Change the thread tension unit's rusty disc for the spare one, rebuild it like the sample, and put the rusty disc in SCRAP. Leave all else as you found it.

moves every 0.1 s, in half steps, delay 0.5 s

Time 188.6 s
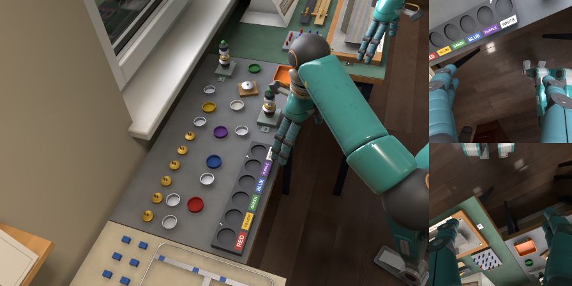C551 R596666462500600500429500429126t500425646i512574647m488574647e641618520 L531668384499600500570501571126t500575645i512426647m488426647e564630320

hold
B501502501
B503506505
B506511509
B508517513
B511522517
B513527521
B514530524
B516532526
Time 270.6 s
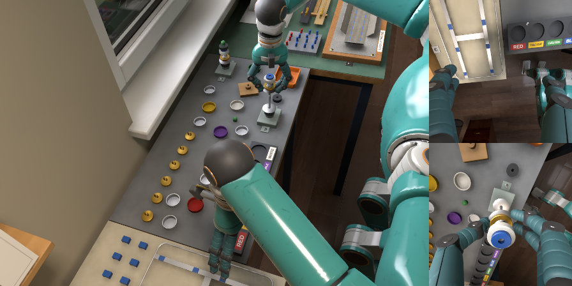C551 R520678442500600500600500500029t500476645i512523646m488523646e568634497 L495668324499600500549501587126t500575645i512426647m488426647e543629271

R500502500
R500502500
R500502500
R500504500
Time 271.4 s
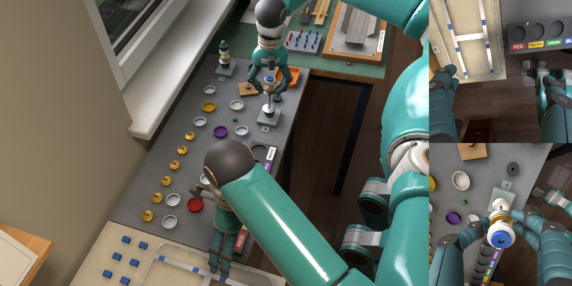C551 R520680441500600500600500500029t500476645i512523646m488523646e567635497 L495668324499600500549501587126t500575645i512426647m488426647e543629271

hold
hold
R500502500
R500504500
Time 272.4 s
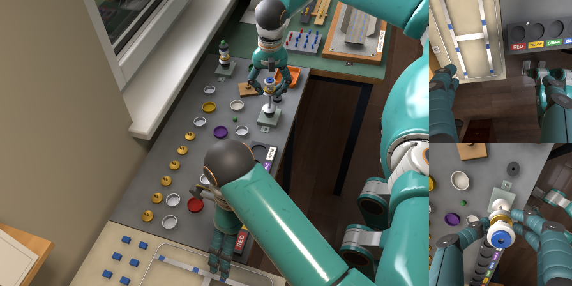C551 R520681441500600500600500500029t500476645i512523646m488523646e567635497 L495668324499600500549501587126t500575645i512426647m488426647e543629271

R500508500
R500506500
hold
R500502500
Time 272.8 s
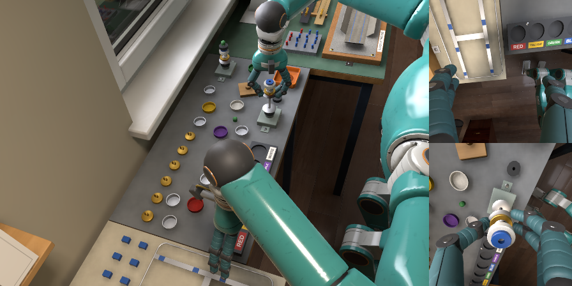C551 R520683441500600500600500500029t500476645i512523646m488523646e567636497 L495668324499600500549501587126t500575645i512426647m488426647e543629271

R500504500
hold
R500502500
R500502500
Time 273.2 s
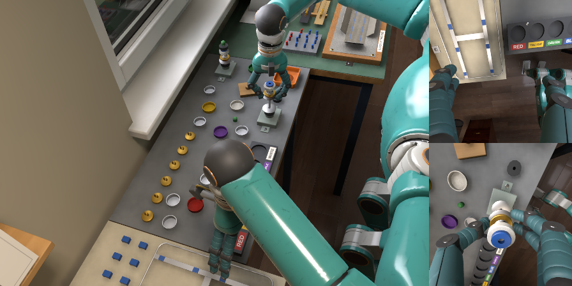C551 R520685441500600500600500500029t500476645i512523646m488523646e567637498 L495668324499600500549501587126t500575645i512426647m488426647e543629271

R500504500
R500506500
R500508500
R500508500
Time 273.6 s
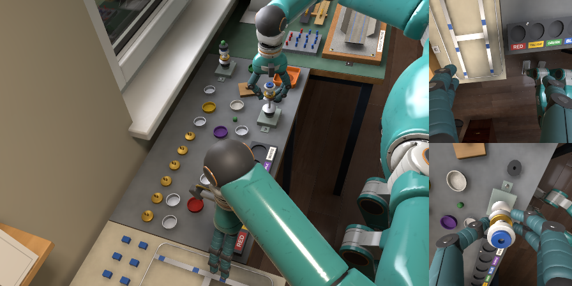C551 R520686441500600500600500500029t500476645i512523646m488523646e567638498 L495668324499600500549501587126t500575645i512426647m488426647e543629271

hold
R500502500
hold
hold
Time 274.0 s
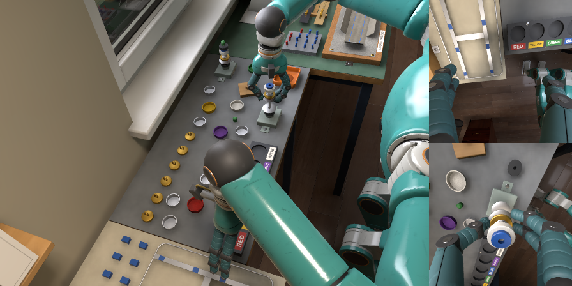C551 R520687441500600500600500500029t500476645i512523646m488523646e567638498 L495668324499600500549501587126t500575645i512426647m488426647e543629271

hold
R502506500t500511496i500490497m500492498
R502516500t500510497i500491497m500493498
R500526500
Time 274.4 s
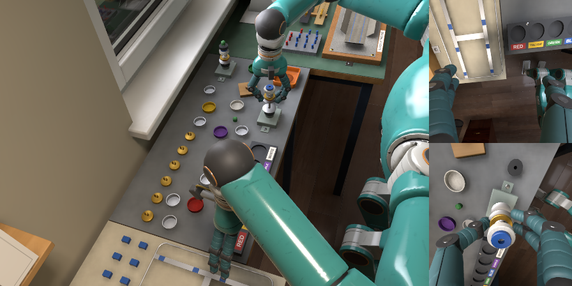C551 R520688441500600500600500500029t500476645i512523646m488523646e567639498 L495668324499600500549501587126t500575645i512426647m488426647e543629271

R500532500t500509497i500492498
R500532500m500494498
R500526500
R500514500m500494499
Rt500508498
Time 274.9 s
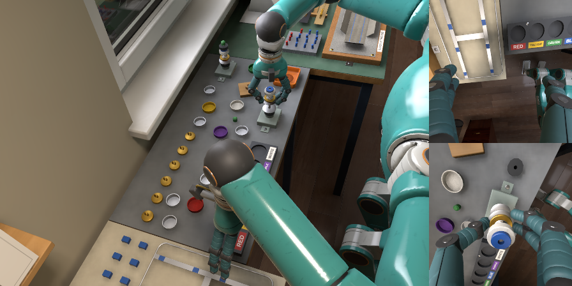C551 R520690442500600500600500500030t500476645i512523646m488523646e567640498 L495668324499600500549501587126t500575645i512426647m488426647e543629271

Ri500493498
hold
Rt500506498i500495499m500496499
R500500500500498500500t500502500i500498500m500499500
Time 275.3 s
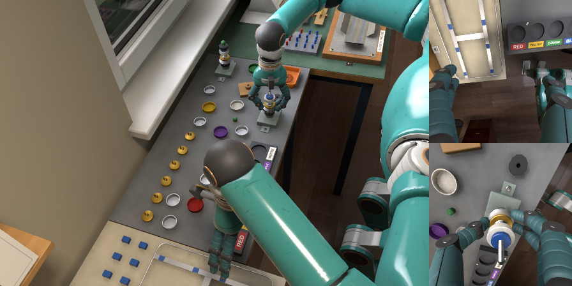C551 R520697442500600500600500500030t500476645i512523646m488523646e567644498 L495668324499600500549501587126t500575645i512426647m488426647e543629271

Rt500499500i500501500m500501500e500492500
Rt500498500i500502500m500502500
R500500500500502500500t500497500i500503500m500503500
Rt500496500i500504500m500504500
R500498500m500504500
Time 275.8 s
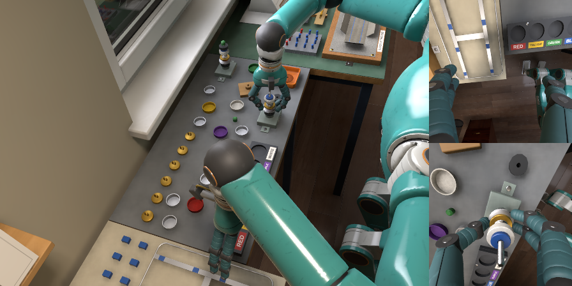C551 R520697442500600500600500501030t500476645i512523646m488523646e567644499 L495668324499600500549501587126t500575645i512426647m488426647e543629271

R500486500
R500468500
R500442500
R498424500
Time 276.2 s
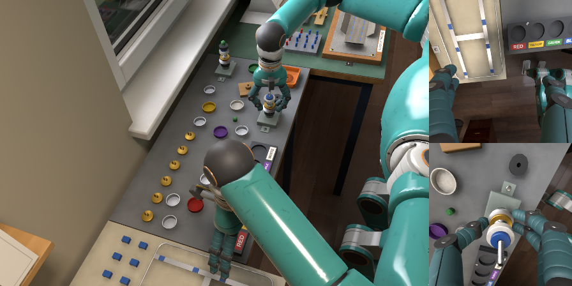C551 R520697441500600500600500501035t500473646i512525647m488525647e567643499 L495668324499600500549501587126t500575645i512426647m488426647e543630271

R500430500
R502446502t500504500i500497500m500496500
R504466509t500504499i500497499m500497499
R508482520t500503500i500497500m500497500
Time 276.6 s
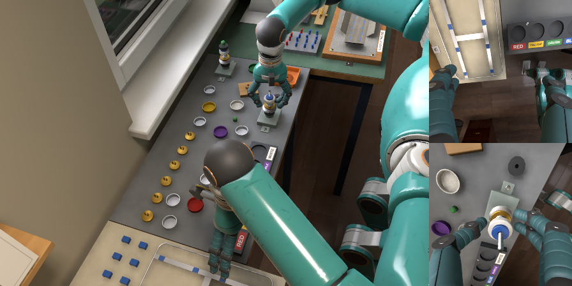C551 R520692441500600500600500500041t500470646i512528647m488529647e567642498 L495668324499600500549501587126t500575645i512426647m488426647e543630271

R515504544t500503499i500497499m500498499e528498532
R523522566t500499500i500501500m500501500e543510550
R528550571t500500501i500500501m500499500e547526557
R524576562t500499501i500500501e543542548
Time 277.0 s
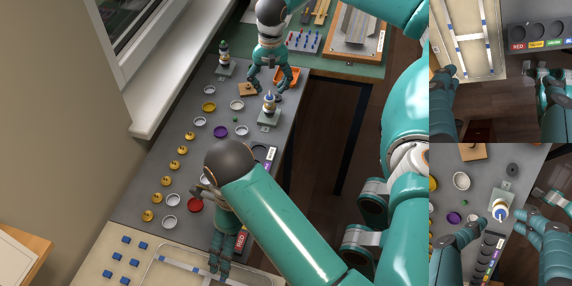C551 R520679442500600500600500500040t500471646i512528647m488528647e567635497 L495668324499600500549501587126t500575645i512426647m488426647e543630271

R516586542i500499500e530544533
R509586524e518544520
R506566511e512532513
R503540505
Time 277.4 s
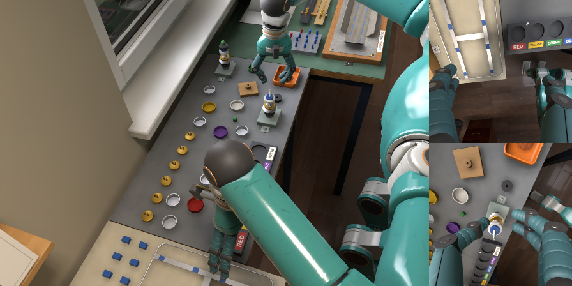C551 R524680453500600500600500500034t500474645i512525646m488526646e573634504 L495668324499600500549501587126t500575645i512426647m488426647e543630271

R500518500
hold
hold
hold
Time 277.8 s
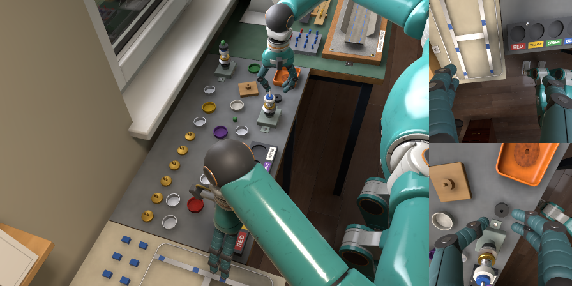C551 R527698461500600500600500500034t500474646i512525647m488525646e581644512 L495668324499600500549501587126t500575645i512426647m488426647e543630271

R500508500
R498518500t500505499i500496500m500497500
R498524500t500506499i500495500m500496500
R500520500m500496500
R500512500t500505500i500495500m500496500
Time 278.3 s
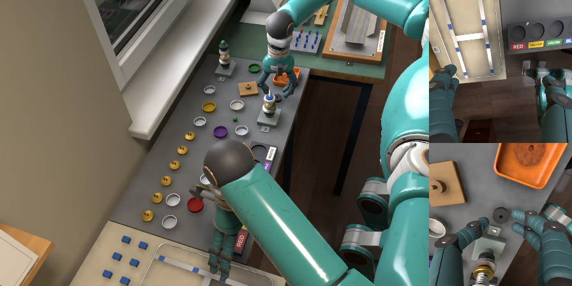C551 R527702461500600500600500500034t500474646i512525646m488525646e581647513 L495668324499600500549501587126t500575645i512426647m488426647e543630271

R500504500t500504500i500495500m500496500
Rt500501500i500495500m500496500
Rt500502499i500498499m500499499
Rt500508497i500495498m500495498
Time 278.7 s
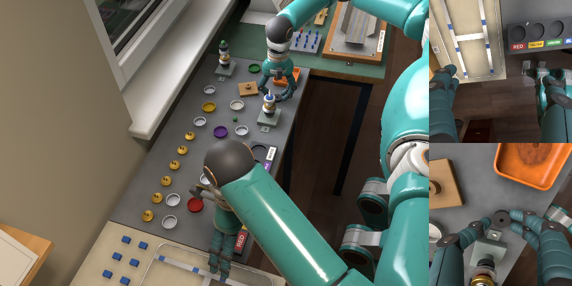C551 R527706461500600500600500500027t500478645i512521646m488522646e581648513 L495668324499600500549501587126t500575645i512426647m488426647e543630271

Rt500515494i500491496m500491497
R500498500t500515494i500490496m500490497
R500488500t500514495i500489496m500489497
R500472500
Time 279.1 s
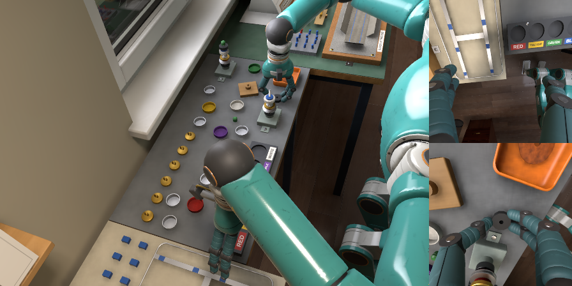C551 R527707461500600500600500500022t500480646i512518647m488519647e581649513 L495668324499600500549501587126t500575645i512426647m488426647e543630271

R498450498
R497430495
R494418489
R490410478e484448480
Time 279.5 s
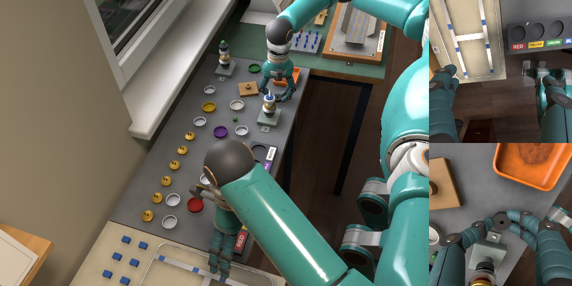C551 R527706461500600500600500500019t500482644i512517646m488519646e581649513 L495668324499600500549501587126t500575645i512426647m488426647e543630271

R485412462
R480424449
R474444439
R474470439
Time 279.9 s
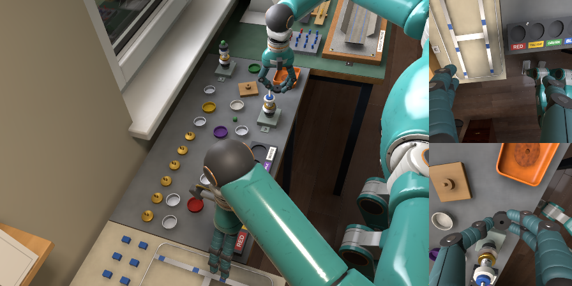C551 R527694461500600500600500500019t500482645i512517646m488519646e581644512 L495668324499600500549501587126t500575645i512426647m488426647e543630271

R481492455
R489504473
R496506489
hold
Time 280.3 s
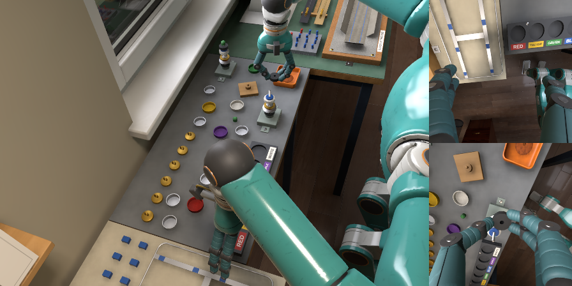C551 R523676451500600500600500501019t500482645i512517646m488519646e575634505 L495668324499600500549501587126t500575645i512426647m488426647e543630271

hold
R500500500
hold
R500502500
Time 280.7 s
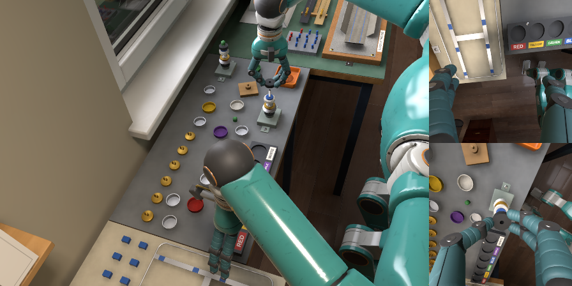C551 R520674443500600500600500500019t500482645i512517646m488519646e568632497 L495668324499600500549501587126t500575645i512426647m488426647e543630271

R500504498
R498506498
hold
R500504500
R500504498
R500504498
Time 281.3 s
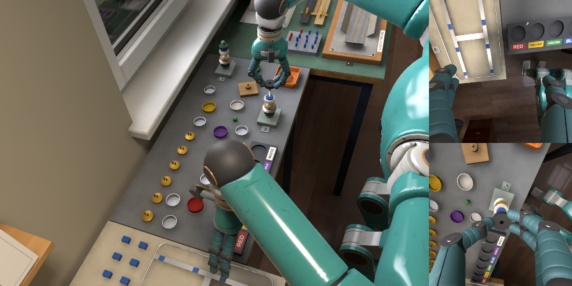C551 R520675442500600500600500500019t500482645i512517646m488519646e568633497 L495668324499600500549501587126t500575645i512426647m488426647e543630271

hold
R500502498
R500504498
R500504498
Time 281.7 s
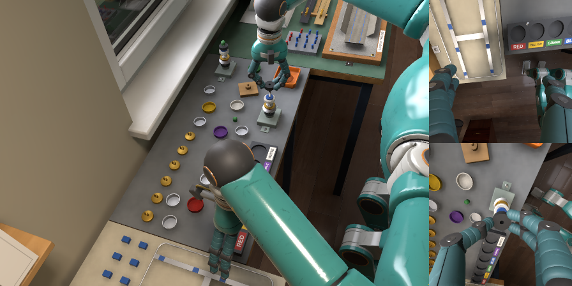C551 R519676442500600500600500500019t500482645i512517646m488519646e567633497 L495668324499600500549501587126t500575645i512426647m488426647e543630271

hold
R500504500
hold
R500504500
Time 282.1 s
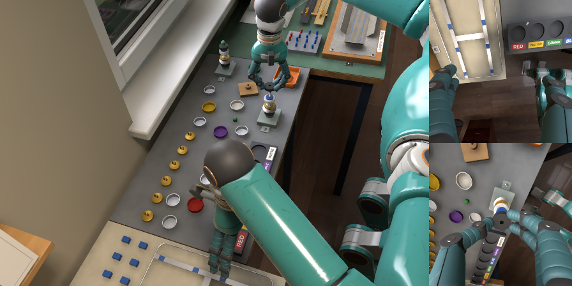C551 R519676442500600500600500500019t500482645i512517646m488519646e567633496 L495668324499600500549501587126t500575645i512426647m488426647e543630271

hold
R500504500
hold
R500504500
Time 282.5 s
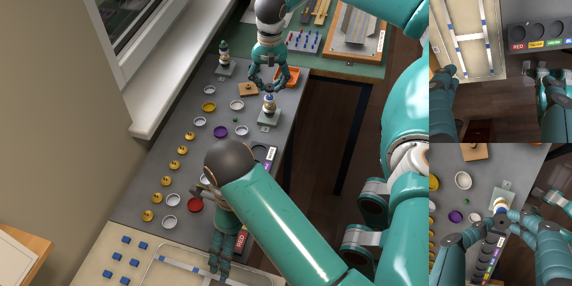C551 R519677441500600500600500500019t500482645i512517646m488519646e567634496 L495668324499600500549501587126t500575645i512426647m488426647e543630271

R500506500
R500508500e504496503
R500508500
R500506500
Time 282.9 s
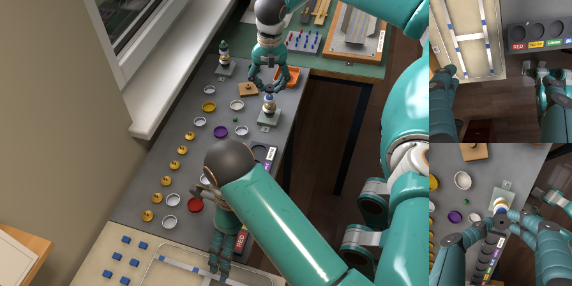C551 R519678441500600500600500500019t500482645i512517646m488519646e567634497 L495668324499600500549501587126t500575645i512426647m488426647e543630271

R500508502
R500508500
R500506500
R500506500
